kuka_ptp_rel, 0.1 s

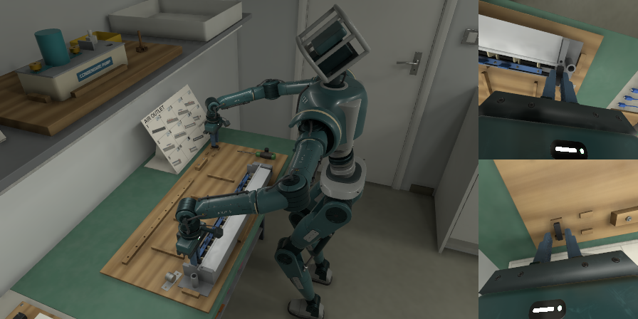R joints 75 9 -82 50 -105 83 -140, 591 -82 871, 1 0 -100, 0 100 0, 26. L joints 78 96 -91 78 94 -79 -19, 310 652 930, 0 0 -100, 0 100 0, 11. Torso joints 420. Base. Camera -116 1262 1828, 32 -75 -58, -93 -37 -3

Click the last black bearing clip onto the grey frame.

R: PTP_REL {A1 -0.12, A2 -0.16, A3 -0.04, A4 -0.45, A5 -0.02, A6 -0.22, A7 -0.27}
L: PTP_REL {A1 -0.13, A2 0.27, A3 -0.15, A4 0.34, A5 0.05, A6 0.28, A7 0.06}
L: GRIP(0.0)
